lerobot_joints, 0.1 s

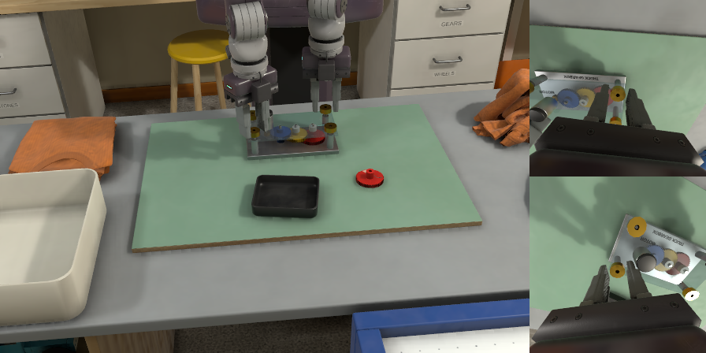R joints -17 31 32 90 0 27 -20, 437 -72 844, 0 0 -100, -61 79 0, 32. L joints -22 20 38 107 -1 15 21, 350 76 843, 0 0 -100, 2 100 0, 32. Torso joints 692. Base. Camera 1485 22 1493, -80 -6 -59, -4 100 -5
{"right_j1.pos": -17.3, "right_j2.pos": 31.1, "right_j3.pos": 31.9, "right_j4.pos": 90.0, "right_j5.pos": 0.2, "right_j6.pos": 27.1, "right_j7.pos": -20.4, "right_grip.pos": 34, "left_j1.pos": -21.5, "left_j2.pos": 19.6, "left_j3.pos": 38.3, "left_j4.pos": 107.2, "left_j5.pos": -0.8, "left_j6.pos": 14.6, "left_j7.pos": 21.3, "left_grip.pos": 34, "t1.pos": 692.2, "forward.pos": 0.0, "left.pos": 0.0, "turn_left.pos": 0.0}

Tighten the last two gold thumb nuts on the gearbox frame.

{"right_j1.pos": -17.3, "right_j2.pos": 31.2, "right_j3.pos": 31.8, "right_j4.pos": 89.7, "right_j5.pos": 0.1, "right_j6.pos": 27.4, "right_j7.pos": -50.4, "right_grip.pos": 34, "left_j1.pos": -21.5, "left_j2.pos": 19.5, "left_j3.pos": 38.4, "left_j4.pos": 107.0, "left_j5.pos": -0.8, "left_j6.pos": 14.9, "left_j7.pos": 51.8, "left_grip.pos": 34, "t1.pos": 692.2, "forward.pos": -0.1, "left.pos": 0.1, "turn_left.pos": 0.0}
